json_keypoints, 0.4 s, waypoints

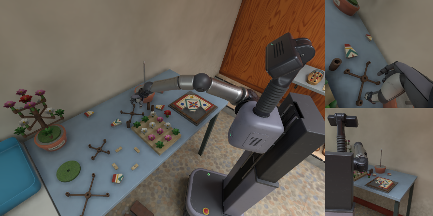R 690 -131 110, -1 0 -100, 96 -27 0, 33, tips 12 8 104, 12 70 105, 5 37 62, -8 34 56. Base. Camera 354 611 867, 15 -70 -69, -96 -26 5
{"arm": {"points": [690.7, -130.4, 229.9, 664.5, -123.6, 110.0, 715.7, -138.0, 109.8], "thumb": [12.4, 7.7, 104.4], "index": [12.3, 70.2, 105.4], "middle": [5.2, 36.8, 62.2], "ring": [-8.2, 34.1, 55.5]}, "base": [0.0, 0.0, 0.000]}

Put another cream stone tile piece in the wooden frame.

{"arm": {"points": [690.3, -130.6, 220.7, 665.1, -123.6, 100.6, 716.2, -138.1, 100.8], "thumb": [12.4, 7.9, 104.5], "index": [12.4, 69.6, 105.4], "middle": [5.2, 36.6, 61.8], "ring": [-8.2, 33.9, 54.7]}, "base": [0.1, 0.1, 0.000]}
